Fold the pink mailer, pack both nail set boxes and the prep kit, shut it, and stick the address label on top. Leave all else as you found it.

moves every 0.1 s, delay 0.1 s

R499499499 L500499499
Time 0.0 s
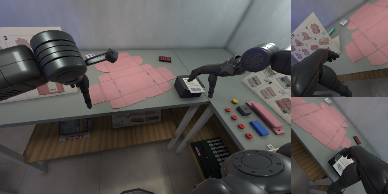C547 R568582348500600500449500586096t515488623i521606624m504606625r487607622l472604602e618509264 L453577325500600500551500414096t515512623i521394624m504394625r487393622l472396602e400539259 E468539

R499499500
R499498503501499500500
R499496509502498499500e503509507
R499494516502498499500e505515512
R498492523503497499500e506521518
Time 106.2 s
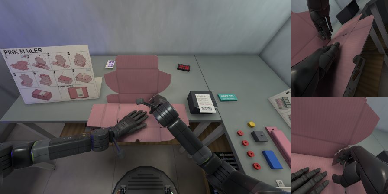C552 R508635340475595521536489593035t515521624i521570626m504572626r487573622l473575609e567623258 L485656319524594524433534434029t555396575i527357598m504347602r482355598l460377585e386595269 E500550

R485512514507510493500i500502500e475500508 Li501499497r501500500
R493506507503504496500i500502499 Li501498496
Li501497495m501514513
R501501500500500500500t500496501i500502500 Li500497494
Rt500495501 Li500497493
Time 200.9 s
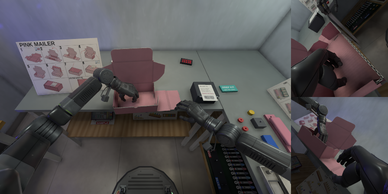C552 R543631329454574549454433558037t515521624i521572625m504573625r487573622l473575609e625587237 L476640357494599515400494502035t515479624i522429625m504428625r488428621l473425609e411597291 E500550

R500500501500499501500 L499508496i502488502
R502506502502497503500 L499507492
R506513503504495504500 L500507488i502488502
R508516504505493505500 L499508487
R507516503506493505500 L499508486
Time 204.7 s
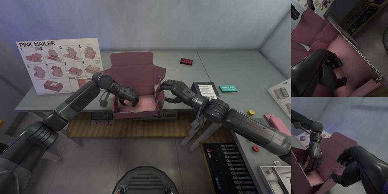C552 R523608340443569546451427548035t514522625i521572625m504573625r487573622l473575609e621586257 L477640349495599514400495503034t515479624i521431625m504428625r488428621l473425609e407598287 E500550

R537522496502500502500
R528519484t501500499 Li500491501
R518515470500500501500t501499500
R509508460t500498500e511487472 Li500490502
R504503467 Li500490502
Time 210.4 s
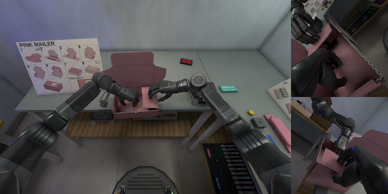C552 R513625347453588504412453505037t514521624i521573625m504573625r487573622l473575609e591602280 L477640349496599514400495503036t515479624i521428625m504428625r488428621l473425609e407598287 E500550

R497515499499496490500
R498521499499496498500
R499524500499496505500
R500520501499497509500
R500514500499499507500t501504499
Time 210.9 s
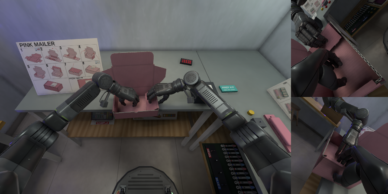C552 R513632347464593500407464499032t515524624i521571625m504572625r487570622l473571609e588600284 L477640349496599514400495503035t515479624i521429626m504428625r488428621l473425609e407599287 E500550

R499506500500500503500t500501500i500501500m500501500r500499500 Li500499500
Rt500499500
Ri500502500 Li501498500
hold
hold
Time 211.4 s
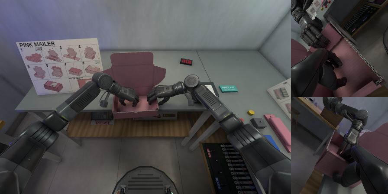C552 R513635347459591499409459498034t515523624i521573625m504573625r487571622l473571609e587602283 L477640349495599514400495503035t515479624i521429625m504428625r488428621l473425609e407599287 E500550

R500502500500500499500t501507499i500497500m500498500
R502502501500499496500t502514497i500493499m500496499r501497499
R502502501500498495500t502515497i500493499m500495499 Li500498501
R502501501500499496500t501514497i500492499m500495499r500496499l500498500
R501500501500499496500t501513497i500493499m500495499
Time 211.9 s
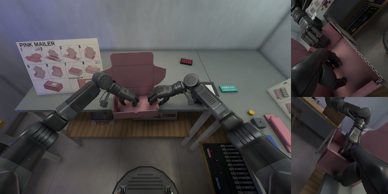C552 R514636347463593499407463496026t516529623i521569625m504570624r488570621l473571609e587601284 L477640349495599514400495503036t515479624i521429625m504428625r488428621l473425609e407598287 E500550

R501500501500498495500t501513496i500492498m500495499r500497500l500497500
R501500501500498495500t501514496i500492498m500495499r500499500l500497500
R501500501501499495500t500514496i500491498m501495499r500499500l500497500
Rt500515495i500491498m501494499r500498500 Li501497501
R501500501500500499500t500516494i499489497l500498500
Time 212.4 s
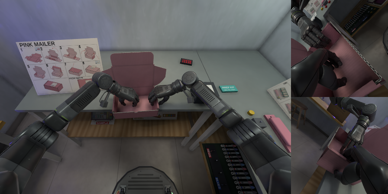C552 R515637348471596498404471493017t516534623i521566624m504566624r487567621l473567610e587599286 L477640349495599514400495503036t515479624i521428625m504428625r488428621l473425609e407598287 E500550

Rt500518494i499488497m500492499r500497499
R501501501500500499500t500519493i499487496m500492498l500498499
R500501501500500496500t501520492i500486496r500497499l500498499e502495504
R499502501501500492500t501522491i500485496m500491497
R499502500501500490500t501523491 Li500498501
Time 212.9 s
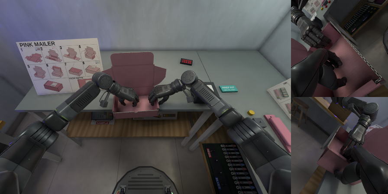C552 R515637348474597498404474493015t516534623i521565624m504565624r487566621l473565609e587598287 L477640349495599514400495503036t515479624i521428625m504428625r488428621l473425609e407598287 E500550

R499503500501500489500t501524490
R500504500501501489500t501526489i499485495 Li500498502
R500505500501501490500t501527488
R501505501500500493500t501528487i499485495 Li501497501
Rt501530486l500499500
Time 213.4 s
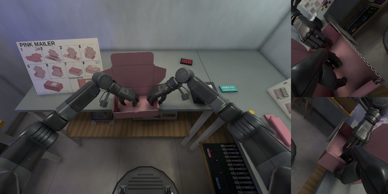C552 R514636348491600500401491493015t516534624i521563624m504564624r487564620l473564609e587594291 L477639349496599514400495503036t515479624i521428626m504428625r488428621l473425609e407598287 E500550

hold
Rt502532484i499484494m500492498r501498500
R502505501500500500500
R504504500499500508500t502534483i499483494
R506503500498501517500
R506502500498502523500t503534482i500482494m501491498r500497499l500499500
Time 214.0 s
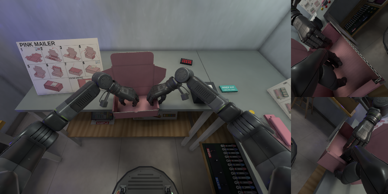C552 R515636348488599500401488492014t515534623i520563624m503563624r488564621l473563609e587595290 L477640349496599514400495503036t515479624i521428626m504428625r488428621l473425609e407598287 E500550

R505501500498501524500t503535482i500479493m501489497r500496499
R503500499498501524500t504534482m501489497r500496499l500497500
R502498500498501523500i499481492m501490496l501495499
R502498500499502516500t505534482i499482493m500493497r500498500
R501500500499502508500t504537480i500483494r500498500 Li502497500
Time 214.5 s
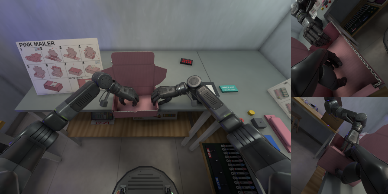C552 R515636347451587497413451494005t515537622i520558623m504557624r488560620l472567609e587603282 L477639350496599515400495503036t515479624i520428626m504428625r488428621l473425609e407598287 E500550

R499500500500501496500
R497501500501501487500
R496502500502502483500r500497499l501496500
R495502499502502481500e504486511
R494503499502501478500t504533481i499482491m501491495r500495499l500497500
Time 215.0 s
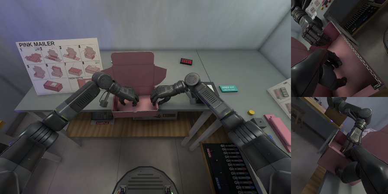C552 R515637347467594498406467494004t515540622i521559624m503559624r488560620l473563608e588599285 L476640350495599515400495502036t515479624i521428625m504428625r488428621l473425609e407598287 E500550

R493504499501500479500
R495504499500500486500 Li502496502
hold
Ri500484493m501493497r501496499
hold
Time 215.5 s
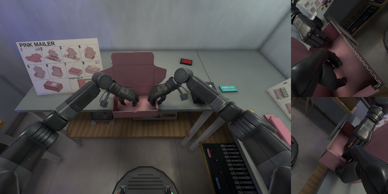C552 R515637347495600499400495494003t514539622i520557623m504558623r488558620l473561609e587593291 L476640350495599515400495502036t515479624i521428625m504428625r488428621l473425609e407598287 E500550

hold
R500504500499500510500
R502503500499501520500
R503502500499501524500
R503501500498500524500i499484494m500492497r500494498
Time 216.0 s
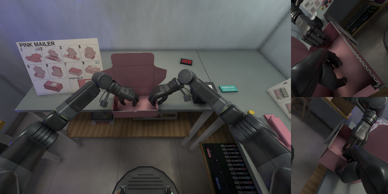C552 R515637347480598499402480495003t515540622i521558623m505558623r488558621l473561609e589596288 L476640350495599515400495502036t515479624i521428626m504428625r488428621l473425609e407598287 E500550

R502500500498500524500
R501499500498501523500t504532482i500482493m500490496r500492497
R501499500499502516500
R501499500500502508500t505536480i500484494m500494497l501495499
R499500500501501497500
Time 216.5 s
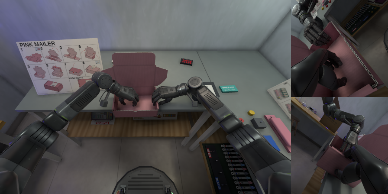C552 R516636347449586496414449495006t515536623i521558623m505556624r487557621l473566609e587603282 L477639350496599515400495502036t515479624i521427626m504428625r488428621l473425609e407598287 E500550

R497501500502501488500
R496501500502502483500
R495502499502502480500t504534481m500492495r501493497 Li501496500
R494503499502501478500e501485514
R494504500502501479500e497485516
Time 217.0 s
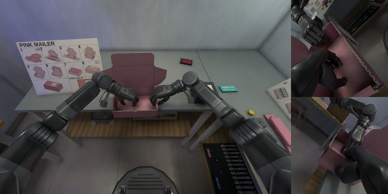C552 R515637347474597498404474494004t515539622i520558624m505558624r487558621l473562608e588597287 L476640350495599515400495502036t515479624i521428626m504428625r488428621l473425609e407598287 E500550

R496504500501501487500
Li502496501
hold
hold
R501504500499500509500
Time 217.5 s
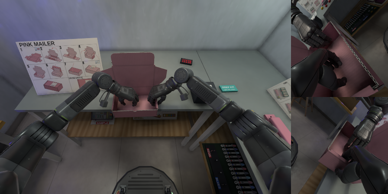C552 R515637347494600500400494494003t515539622i520557624m504557622r488556620l474561608e588593291 L476640350495599515400495502036t515479624i521428625m504428625r488428621l473425609e407598287 E500550

R503503500498500519500m500494498r501494497l499500501
R504502500498501524500
R503501500498501525500 Li502496502
R503500500498501525500t504533482m500492496l500498500
R502499501498501523500 Li502496502
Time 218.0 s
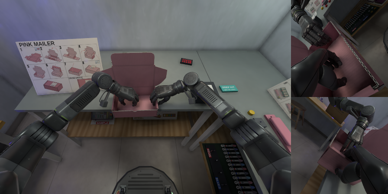C552 R515636347464593498407464494004t515539622i520558624m504558624r488558621l472563609e589599284 L476639350495599515400495502036t515479624i521428625m504428625r488428621l473425609e407598287 E500550

R502499501499501516500
R501499501500502508500i500485494m501495497l501494499
R499500501501502497500
R498500500502502488500
R497501500502502483500 Li502497500
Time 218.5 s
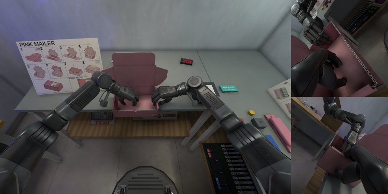C552 R515636347454589496411454494005t515537622i521558623m504557623r488557620l473565610e588601283 L477639350496599515400495502036t515479624i521427626m504428625r488428621l473425609e407598287 E500550

R495502500502502481500m500492496
R494503499502501479500
R494504499501501479500e496484515
R496505500500501487500
R498505500500501495500
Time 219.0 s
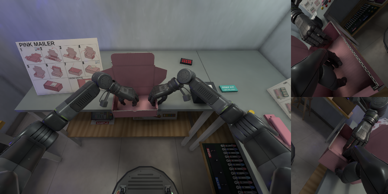C552 R515637347490600500401490494003t515539622i522557624m504557623r488557620l473560609e588593290 L476640350495599515400495502036t515479624i521428625m504428625r488428621l473425609e407598287 E500550

hold
hold
R510505504 L509507501
R521504509500501500500 L520507506
R530505512500502499500t504535481i498484494m500491497l500499500 L527507510499501502500
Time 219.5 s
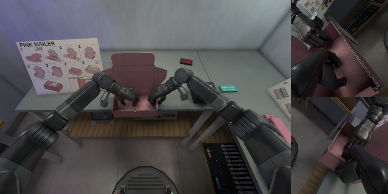C552 R516637348494600500400494494003t515539622i522557624m504557623r488557620l473560609e588592291 L478640350495599515400495502035t515479624i522430625m504428625r488428621l473425609e409598288 E500550

R532505512 L528506511i501492502
R532504512499502499500 L528506510500501502500i500491502
R531505512499503499500 L527506510i500490502
R531505512 L527506510i500489502
R531504512500502499500 L527506510i500488502
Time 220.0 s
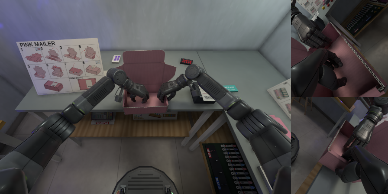C552 R530637353494600500400494497003t514539623i520558624m504558623r488558620l473560609e593590290 L492640356495599514400494504034t515479624i522432625m504428625r488428621l473425609e422597295 E500550

R531504512500502499500 L527505511i500487502
R531504512500503499500 L527505511500501501500i500486502
R530504511 L527505510i501486502
R529504511499502499500 L527505510i501486502
R529504511499503499500 L527505510
